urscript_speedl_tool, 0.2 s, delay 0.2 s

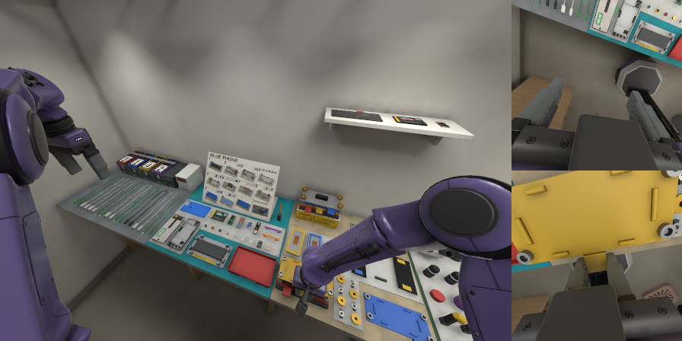R 165 687 214, 0 100 0, 94 0 -35, 29. L -479 297 390, 0 100 0, 98 0 -21, 94. Base. Camera 765, 0 60 80, 100 0 0

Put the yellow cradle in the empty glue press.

speedl(in_tool([0.000, 0.000, 0.091, 0.00, 0.00, 0.00]), a=5) # right
rq_move(201) # right
speedl(in_tool([0.000, 0.000, 0.000, 0.00, 0.00, 0.00]), a=5) # left
rq_move(0) # left
set_base([0.000, 0.000, 0.00])
